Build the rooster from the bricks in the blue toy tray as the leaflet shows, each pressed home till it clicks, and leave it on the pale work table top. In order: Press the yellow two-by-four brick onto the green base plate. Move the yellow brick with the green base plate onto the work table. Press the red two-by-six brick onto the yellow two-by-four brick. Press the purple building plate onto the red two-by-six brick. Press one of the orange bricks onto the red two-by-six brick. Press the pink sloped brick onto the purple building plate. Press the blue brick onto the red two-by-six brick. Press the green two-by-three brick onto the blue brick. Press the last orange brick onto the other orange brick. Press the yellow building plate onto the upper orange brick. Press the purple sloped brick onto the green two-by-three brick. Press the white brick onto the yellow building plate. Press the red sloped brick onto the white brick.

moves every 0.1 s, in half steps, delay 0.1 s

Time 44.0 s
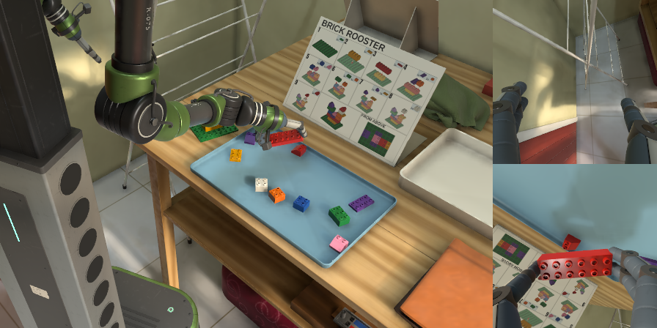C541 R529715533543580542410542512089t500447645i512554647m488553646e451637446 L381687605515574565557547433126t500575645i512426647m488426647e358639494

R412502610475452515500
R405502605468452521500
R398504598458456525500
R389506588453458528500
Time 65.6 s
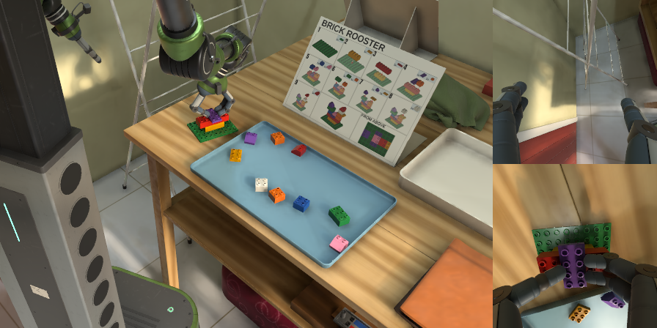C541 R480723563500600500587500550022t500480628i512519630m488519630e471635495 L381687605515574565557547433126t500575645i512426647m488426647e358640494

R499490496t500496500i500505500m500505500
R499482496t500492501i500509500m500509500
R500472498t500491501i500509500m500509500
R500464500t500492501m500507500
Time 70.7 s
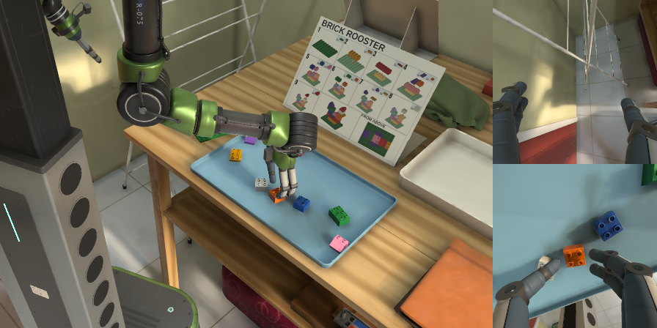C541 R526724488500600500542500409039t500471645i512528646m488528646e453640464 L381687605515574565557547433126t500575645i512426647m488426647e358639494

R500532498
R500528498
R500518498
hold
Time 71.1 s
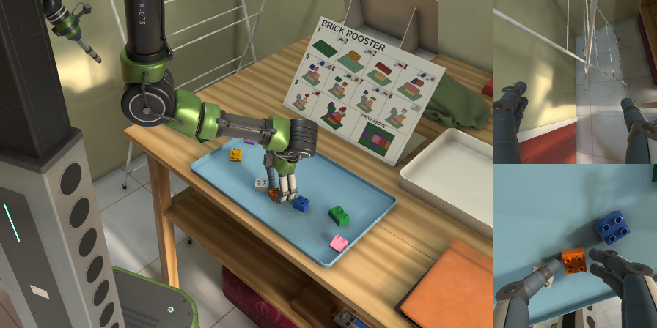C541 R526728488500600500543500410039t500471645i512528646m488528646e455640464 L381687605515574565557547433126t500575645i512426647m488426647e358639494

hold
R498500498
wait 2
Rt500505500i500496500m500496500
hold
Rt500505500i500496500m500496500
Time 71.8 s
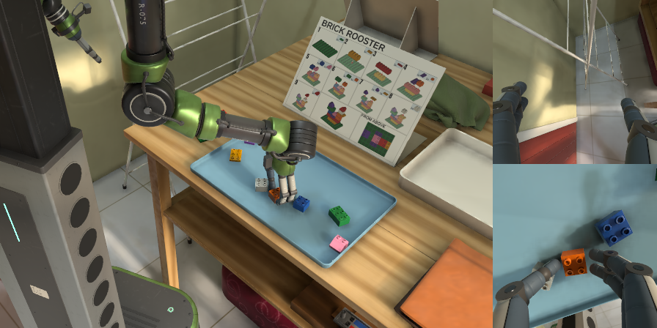C541 R526729488500600500543500410036t500473645i512526646m488526646e455640464 L381687605515574565557547433126t500575645i512426647m488426647e358639494

Rt500505500i500496500m500496500
Rt500505500i500496500m500496500
Rt500500499i500496500m500501500
Rt500505498i500497499m500497499
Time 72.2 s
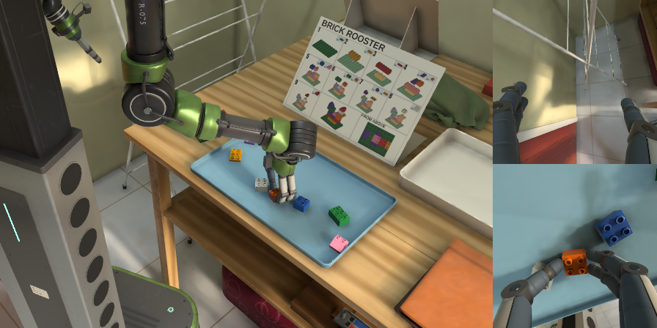C541 R526729488500600500543500410029t500477646i512523647m488524647e455640464 L381687605515574565557547433126t500575645i512426647m488426647e358639494

Rt500516494i500489497m500488497
Rt500526489i500482493m500480493
Rt500527488i500479492m500478492
Rt500526488i500478492m500477492
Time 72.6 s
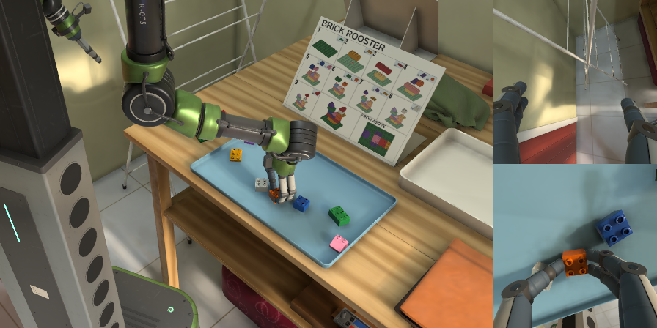C541 R526729488500600500543500410026t500480644i512522646m488523646e455640464 L381687605515574565557547433126t500575645i512426647m488426647e358639494

hold
Ri500478491
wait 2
R500494498
R500488500
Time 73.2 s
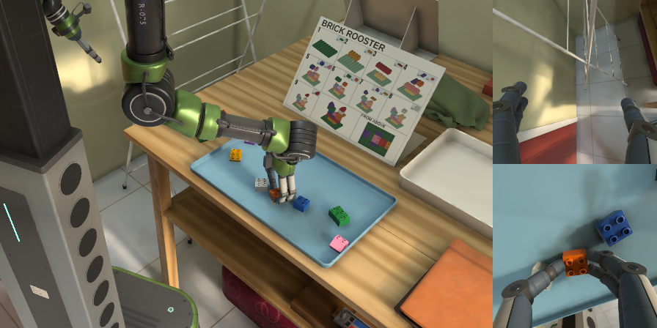C541 R526729488500600500543500410025t500480644i512522646m488523646e455640464 L381687605515574565557547433126t500575645i512426647m488426647e358639494

R500476502
R502464510
R500458529501500496500
R494456550504500491500
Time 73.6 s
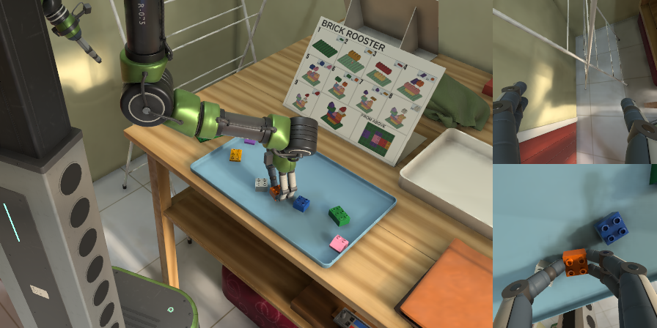C541 R527725489500600500543500410025t500480644i512522646m488523646e453640464 L381687605515574565557547433126t500575645i512426647m488426647e358639494

R481462575511500483500
R471468596518500476500
R459476610525500472500
R453480618529500472500
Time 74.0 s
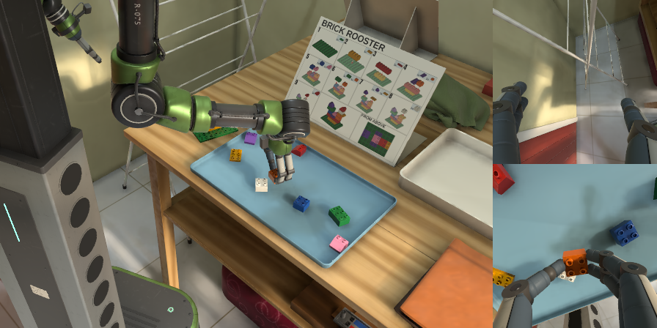C541 R524719502510599505543501410025t500480644i512522646m488523646e445638460 L381687605515574565557547433126t500575645i512426647m488426647e358639494

R449484619530498478500
R445486619528498486500
R445488619522498496500
R443490620515498503500
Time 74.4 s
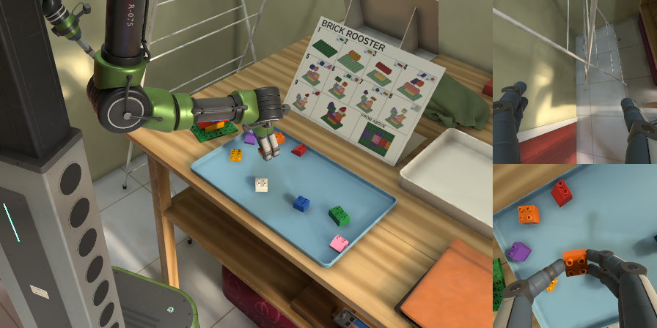C541 R516716523521596520544509411025t500480644i512522646m488523646e443637452 L381687605515574565557547433126t500575645i512426647m488426647e358639494

R439492621506498511500
R437492619497498515500
R435494619486498519500t500525489m500477491
R432494618478498521500
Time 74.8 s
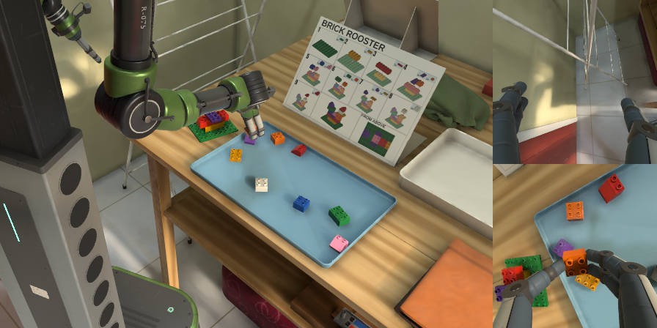C541 R506715542516596522544513411025t500480644i512522646m488523646e452639453 L381687605515574565557547433126t500575645i512426647m488426647e358639494

R431496614470498522500
R431496604465500519500
R439500582468500515500
R447502562476500511500
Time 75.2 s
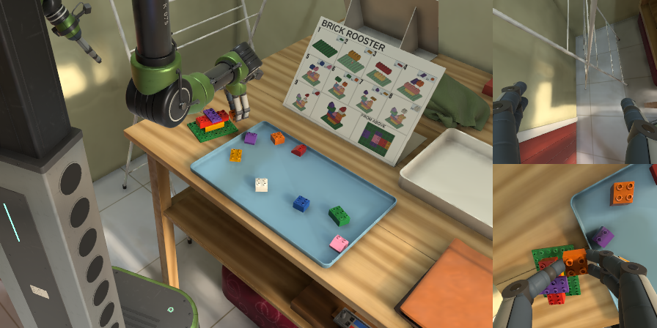C541 R495715560504600505544502410025t500480644i512522646m488523646e463640468 L381687605515574565557547433126t500575645i512426647m488426647e358639494

R459506537485500507500
R469510521
R481508508
hold
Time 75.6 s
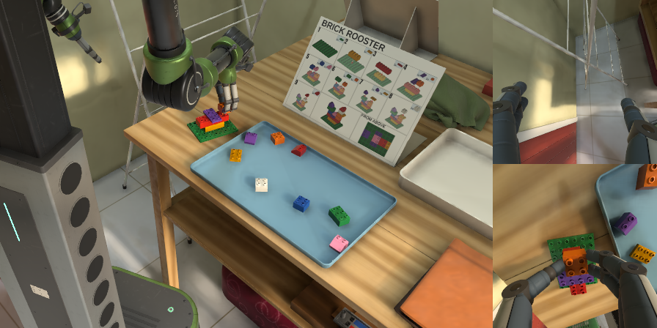C541 R488716567501600496544496410025t500480644i512522646m488523646e466639475 L381687605515574565557547433126t500575645i512426647m488426647e358639494

hold
hold
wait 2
R499502496500498498500
R497504495
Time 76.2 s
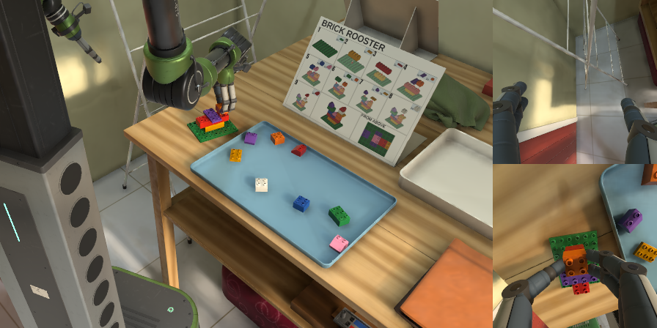C541 R487717567500600496544496410025t500480644i512522646m488523646e466639475 L381687605515574565557547433126t500575645i512426647m488426647e358639494

R497506495
R497504496500498498500
R498506498t500524490i500478491
R498506498
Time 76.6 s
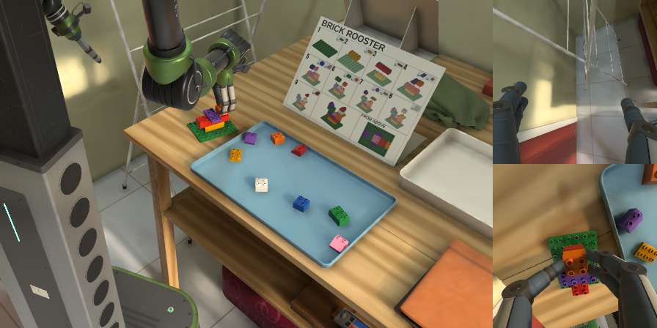C541 R487718567502600496545495411025t500480644i512522646m488523646e465639475 L381687605515574565557547433126t500575645i512426647m488426647e358639494

hold
R500504498
hold
hold
hold
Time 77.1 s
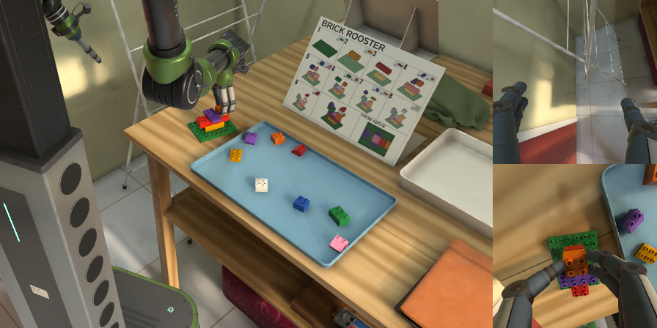C541 R487718567502600496545495411025t500480644i512522646m488523646e466639475 L381687605515574565557547433126t500575645i512426647m488426647e358639494

R500514498502500502500
R501524496507500503500
R501528496
R499524496t500526488i500479493m500479493
R499524496
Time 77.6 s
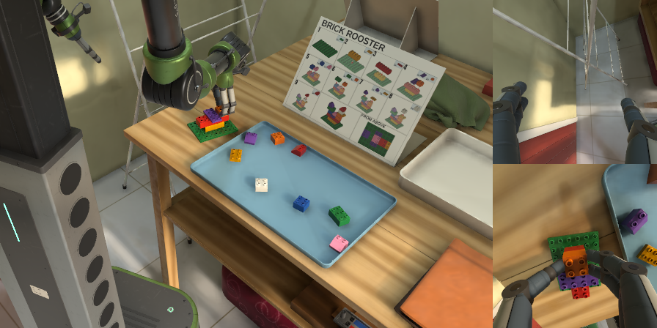C541 R487719567501600499545498411025t500480644i512522645m488523645e466639475 L381687605515574565558547433126t500575645i512426647m488426647e358639494

hold
R501512496
R501502496
R501500496
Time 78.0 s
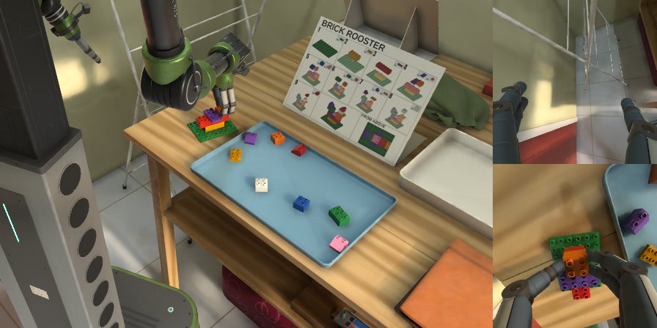C541 R487719567501600499545498411025t500480644i512522646m488523646e465640474 L381687605515574565558547433126t500575645i512426647m488426647e358640494

hold
hold
hold
R499500496t500519492i500483495m500483495
R499498496t500507498i500494499m500494499
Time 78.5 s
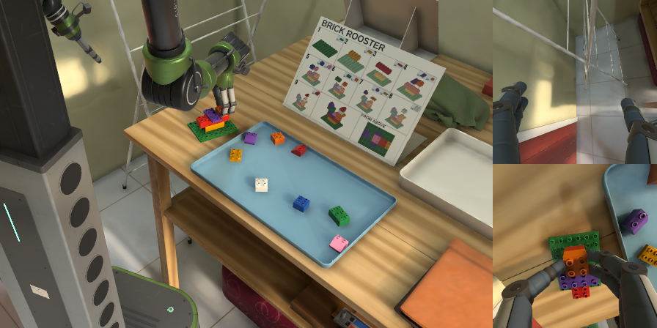C541 R487719567501600498545498411026t500480644i512522646m488523646e465640474 L381687605515574565557547433126t500575645i512426647m488426647e358640494

Rt500499500i500501500m500501500
R499496496t500498500i500502500m500502500
R499492496t500498500i500503500m500503500
R499484496t500497500i500504500m500504500
R505472495t500489500i500508500m500508500
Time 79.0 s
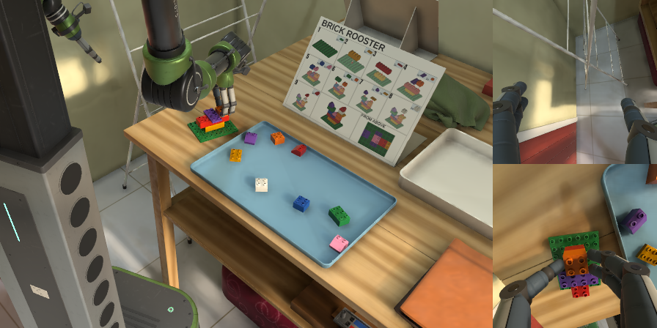C541 R487718567501600498545498411032t500477644i512526646m488527646e465640473 L381687605515574565557547433126t500575645i512426647m488426647e358639494

R514462489t500490501m500506500
R538462468
R558468445502500500500
R569478427509500496500
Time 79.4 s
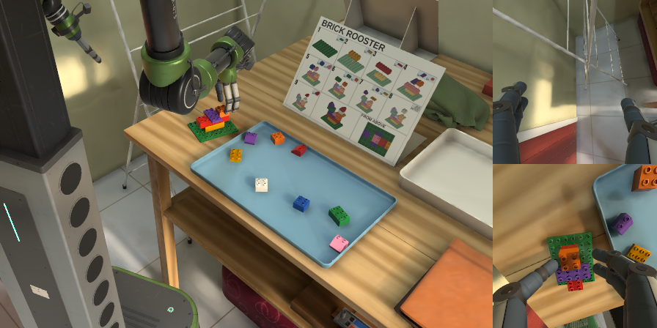C541 R492712563501600499545499411048t500467645i512532646m488532646e464640470 L381687605515574565557547433126t500575645i512426647m488426647e358639494

R569488419518498490500t500499500m500501500
R566494413529496484500
R565498409534494477500
R565502407537494472500
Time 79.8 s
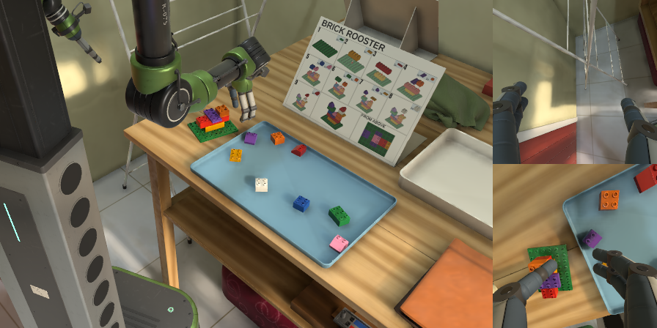C541 R504711549508599513547508412049t500466645i512532646m488533646e457640459 L381687605515574565557547433126t500575645i512426647m488426647e358639494

R565504407536496466500
R563506408531496463500
R562506406526496458500
R564508403521496455500
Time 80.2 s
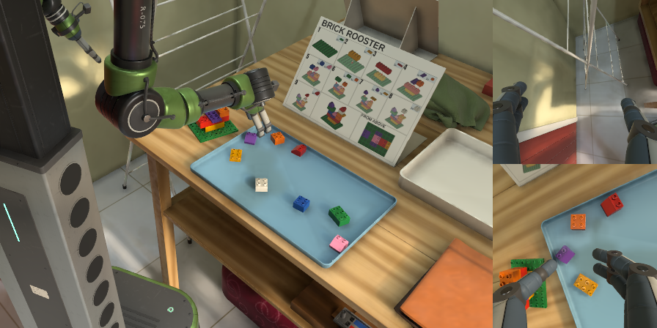C541 R515711535526591532552515416049t500466645i512532646m488533646e445637452 L381687605515574565557547433126t500575645i512426647m488426647e358639494

R565508399515498452500
R567510397506498452500
R568510392498500451500
R573510387488500453500
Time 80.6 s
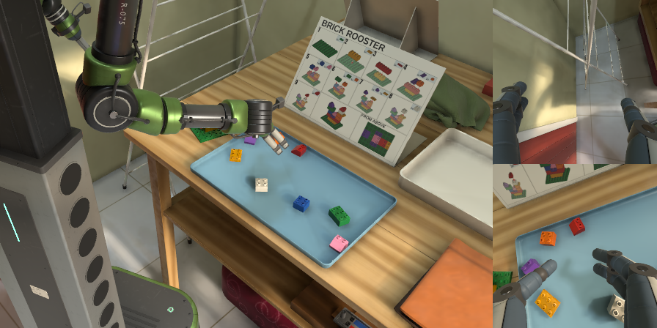C541 R527713518548579538555506417049t500466645i512532646m488533646e435636455 L381687605515574565557547433126t500575645i512426647m488426647e358639494

R574512385481502457500
R576512382473504467500
R576512382467504476500
R576512380461504488500
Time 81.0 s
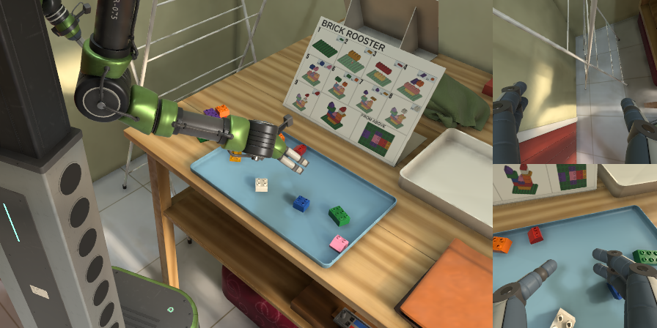C541 R539714499564571528553484417049t500466645i512532646m488533646e435636463 L381687605515574565557547433126t500575645i512426647m488426647e358639494

R578510380457502499500
R578510380457502511500
R577508378459502521500
R574508381464500532500
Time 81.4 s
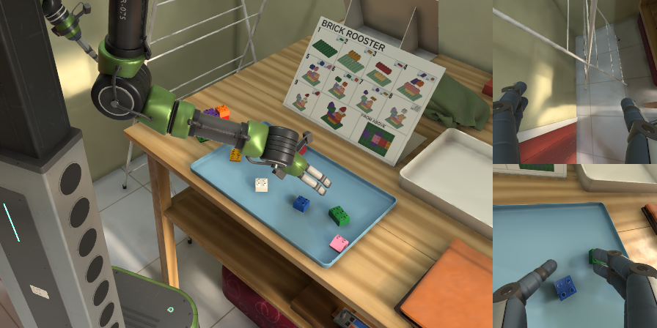C541 R551716479563577511554467422049t500466645i512532646m488533646e445639467 L381687605515574565557547433126t500575645i512426647m488426647e358639494

R570506384469498539500
R567506388474498544500
R562506393479496547500
R554506403485496548500
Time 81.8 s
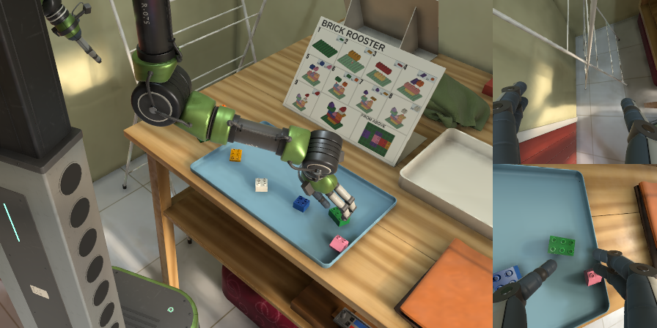C541 R562718461544590499562469428049t500466645i512532646m488533646e467640464 L381687605515574565557547433126t500575645i512426647m488426647e358640494

R546504413492496551500
R536502425498496549500
R526500438502494549500
R516498456505494544500
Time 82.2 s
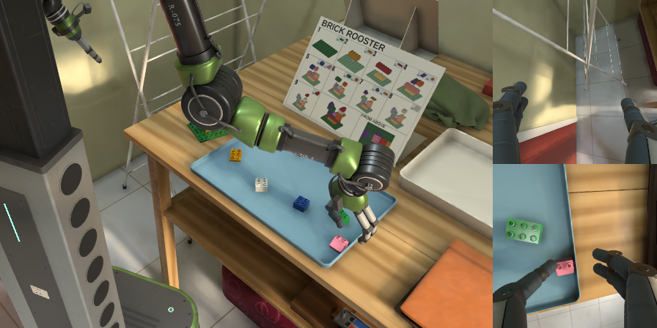C541 R568720448517599498571486431049t500466645i512533646m488533646e492635457 L382687605515574565557547433126t500575645i512426647m488426647e358639494

R509496472505496536500
R501496485503498524500
hold
hold
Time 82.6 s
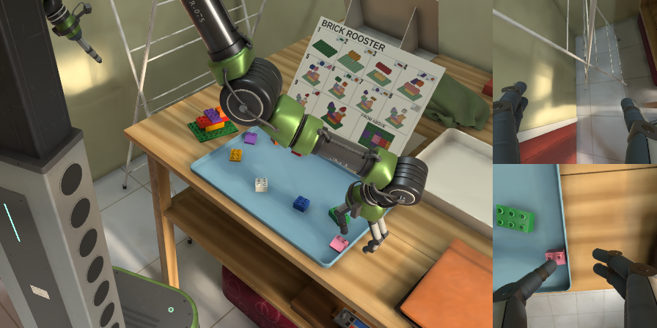C541 R569720444501600500573500432049t500466645i512533646m488533646e506628453 L382687605515574565557547433126t500575645i512426647m488426647e358639494

hold
R498498498
hold
R500504498
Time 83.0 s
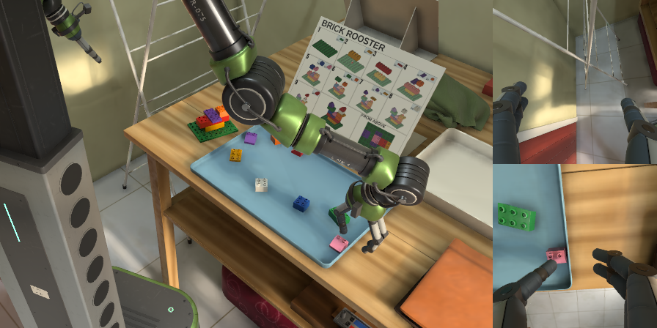C541 R569720444500600500573500432049t500466645i512533646m488533646e506628453 L381687605515574565557547433126t500575645i512426647m488426647e358639494

R500516500
R500524502
R500526502
R500520500
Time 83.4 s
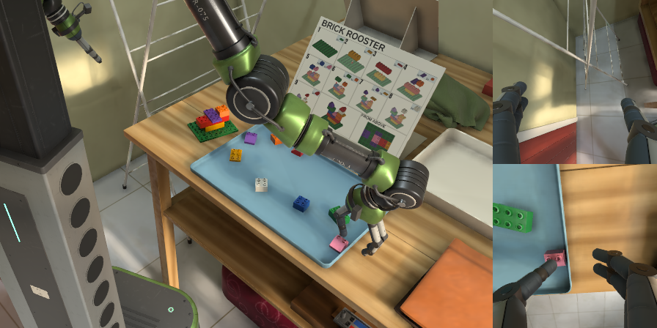C541 R569723444500600500573500432049t500466645i512533646m488533646e509627452 L382687605515574565557547433126t500575645i512426647m488426647e358639494

R498514498
R495506503
R488502511
R480500520
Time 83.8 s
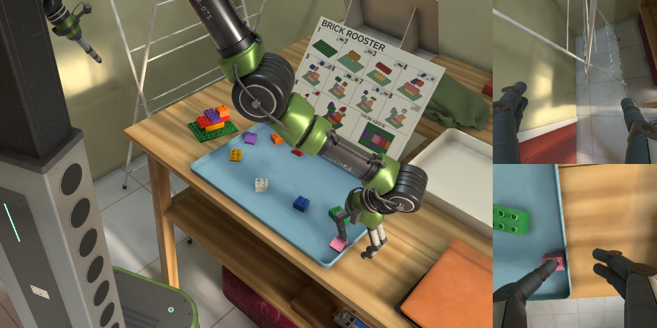C541 R569725445500600500573500432049t500466645i512533646m488533646e509626452 L382687605515574565557547433126t500575645i512426647m488426647e358639494

R477500525
R475498526
R477498525
R480496520
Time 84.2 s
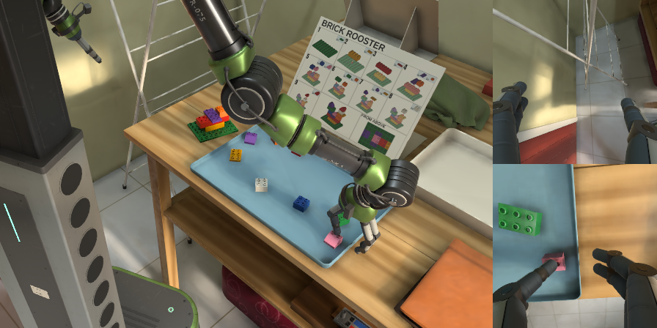C541 R566725449500600500573500432049t500466645i512533646m488533646e504630455 L381687605515574565557547433126t500575645i512426647m488426647e358640494

R486494513
R493488506
R496484501
R494478501
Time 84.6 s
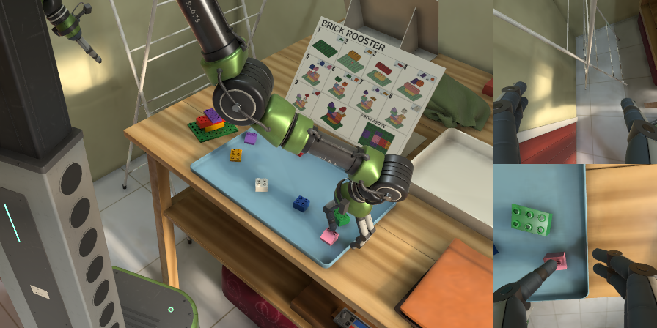C541 R564724451500600500573500432049t500466645i512533646m488533646e501631456 L382687605515574565557547433126t500575645i512426647m488426647e358639494

R491474506
R480480512
R468494523
R462504526
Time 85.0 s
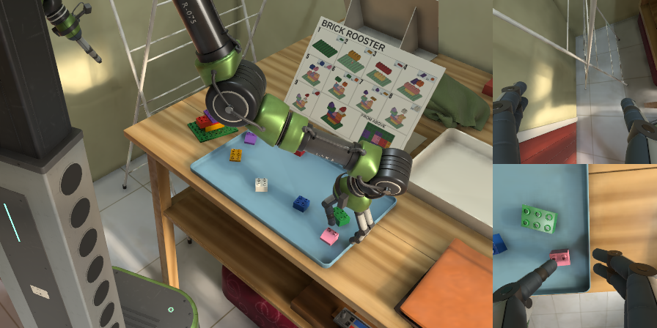C541 R562721453500600500573500432049t500466645i512533646m488533646e496633458 L382687605515574565557547433126t500575645i512426647m488426647e358639494

R466508523
R478506515
R487504507
hold
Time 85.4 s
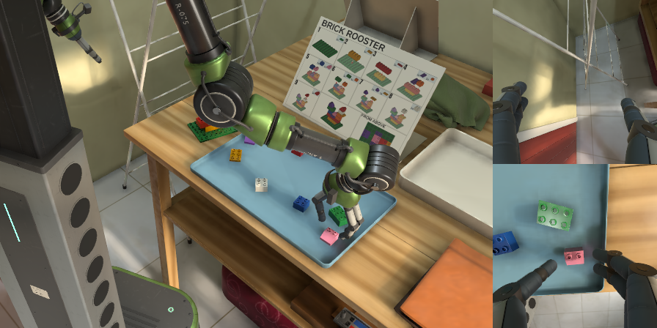C541 R558722456500600500573500432049t500466645i512533646m488533646e491635459 L381687605515574565557547433126t500575645i512426647m488426647e358639494

hold
hold
R497514496
R497526496500498500500
R499534496
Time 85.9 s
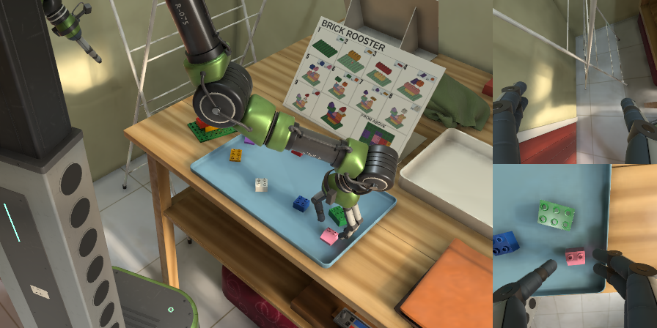C541 R557723456500600500573500432049t500466645i512533646m488533646e492635459 L381687605515574565557547433126t500575645i512426647m488426647e358639494

R499530496
hold
R498508498
hold
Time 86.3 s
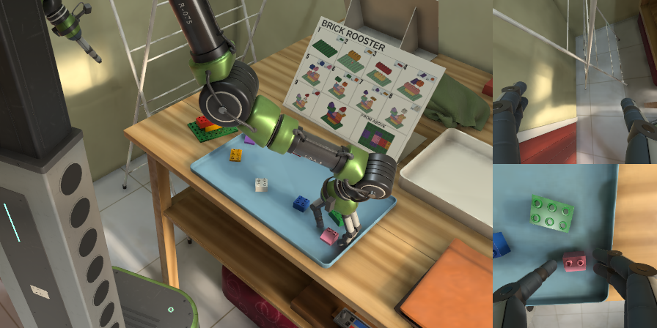C541 R558728455500600500574500433049t500466645i512533646m488533646e495634458 L382687605515574565557547433126t500575645i512426647m488426647e358639494

hold
hold
R498500498t500508500i500492500m500492500
Rt500512500i500488500m500489500
R498502498t500512500m500488500
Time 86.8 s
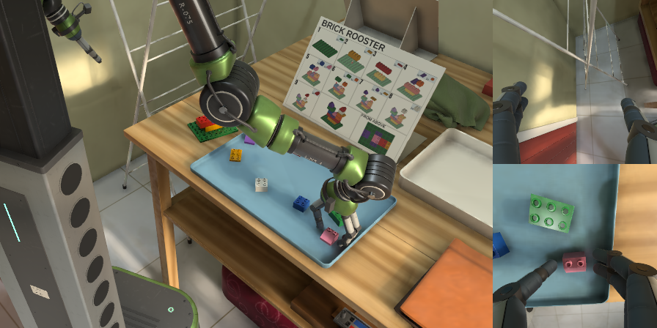C541 R557728455500600500574500433043t500470645i512529646m488530646e495634458 L381687605515574565557547433126t500575645i512426647m488426647e358639494

Rt500501500i500499500m500499500
Rt500507498i500495499m500495499
R498498500t500517493i500487496m500488496
Rt500527487i500478492m500478492
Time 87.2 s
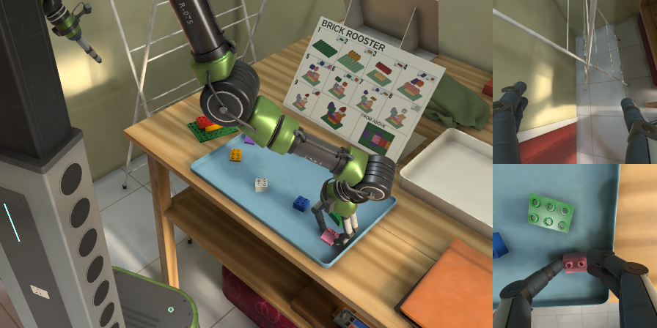C541 R557729455500600500574500433028t500477645i512523646m488523646e495634458 L381687605515574565557547433126t500575645i512426647m488426647e358639494

Rt500526488i500478492m500478492
Rt500524490
Rt500523490i500477491
hold
hold
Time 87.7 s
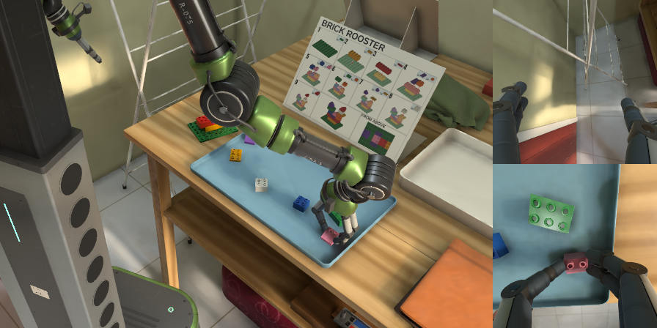C541 R558729456500600500574500433025t500480643i512522646m488522646e495634458 L381687605515574565557547433126t500575645i512426647m488426647e358639494

R498496498
R498492498
R498486498
R498478500
R501468506
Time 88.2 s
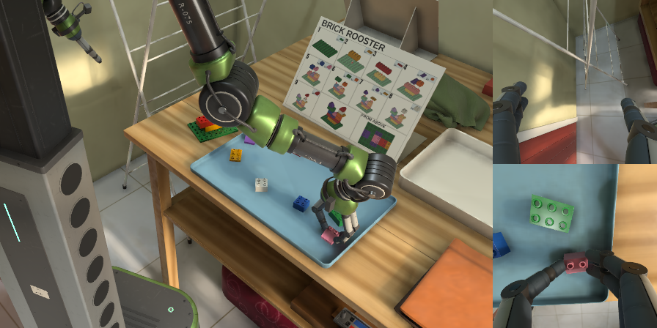C541 R558727455500600500574500433025t500480643i512522646m488522646e494634459 L382687605515574565557547433126t500575645i512426647m488426647e358639494

R502460518
R497454547
R489454576500500498500
R476462593502502489500
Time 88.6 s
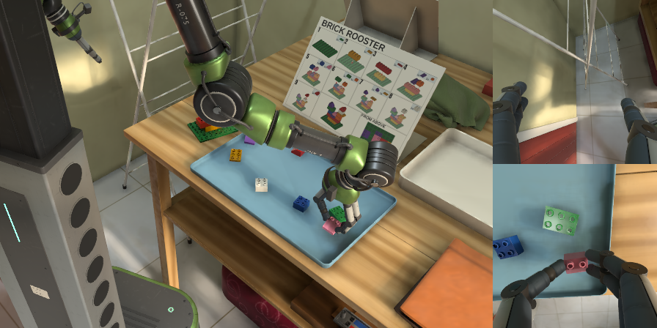C541 R558720462500600500574499433025t500480643i512522646m488522646e490636461 L382687605515574565557547433126t500575645i512426647m488426647e358639494

R467470597502504479500
R453476601506506468500
R444476605510506461500
R436478609518508458500
